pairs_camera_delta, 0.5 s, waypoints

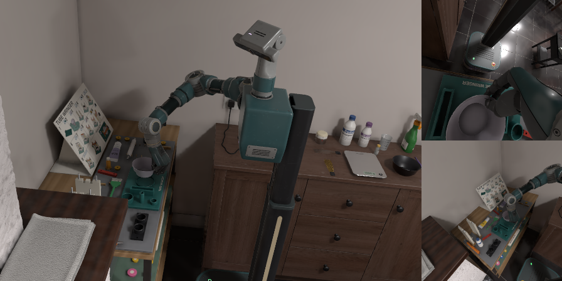R -241 128 1834, -42 69 59, 81 58 -10, 0, tips 15 39 124, 24 50 125, 5 51 125, -10 42 56, -22 42 51. Base. Camera 1194, 10 -85 -52

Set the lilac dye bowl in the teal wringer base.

position x=+1 y=+30 z=+2 rotation rx=+1.3 ry=+2.2 rz=-0.8 thumb thumb_x=+2 thumb_y=+16 thumb_z=-6 index index_x=-3 index_y=-9 index_z=-4 middle middle_x=+0 middle_y=-6 middle_z=-3 ring ring_x=+0 ring_y=-1 ring_z=+1 little little_x=+1 little_y=+0 little_z=+1 | base forward=+0 left=+0 turn_left=-0.1
